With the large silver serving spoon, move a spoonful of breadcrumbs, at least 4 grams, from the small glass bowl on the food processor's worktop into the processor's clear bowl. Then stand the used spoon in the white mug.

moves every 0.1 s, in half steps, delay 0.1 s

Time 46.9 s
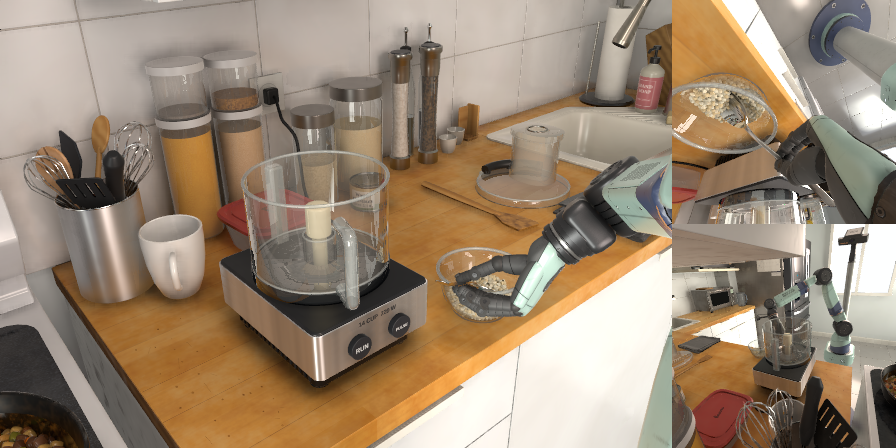C527 R544617427411519541503593463000t515542624i521554625m505553625r488551620l472550609e570541329

R499514491533498481500
R497514490533498481500t499528485r500496498
R497512490535498482500
R495514490535498482500
R497514490535498482500
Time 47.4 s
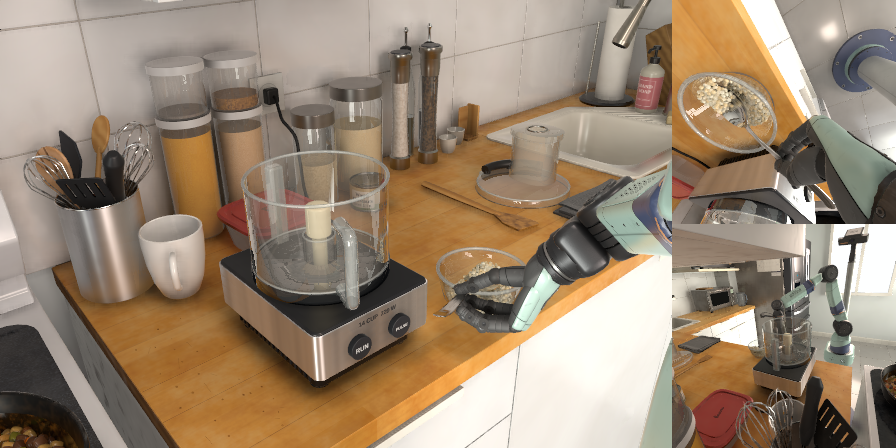C527 R544620425413520545516598487000t515542624i520554625m505552625r488550620l472550609e566537322

R497516490535498482500
R498516493535498482500
R498516493534500483500e498492473
R498514495533500483500
R498510493533500483500
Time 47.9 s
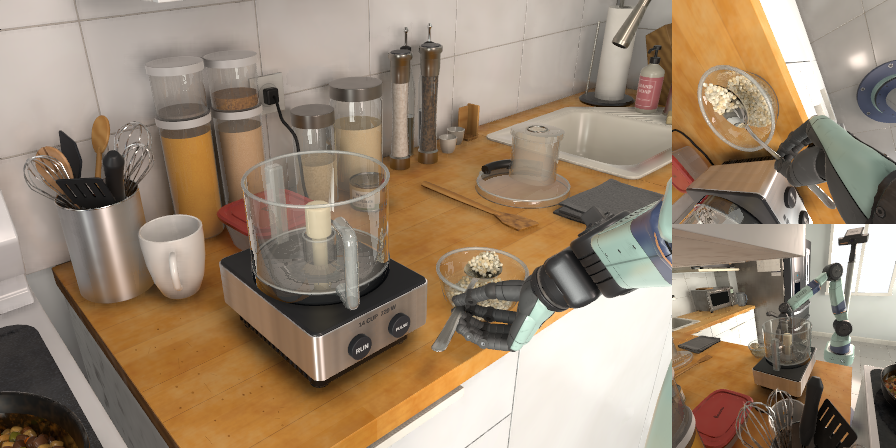C527 R543624424415519549529595513000t515542624i520554625m505552625r488550620l472550609e563535315

R498502493533500483500
R498492493529500486500
R498484493524500488500
R498484495519500490500
R498488495514500493500
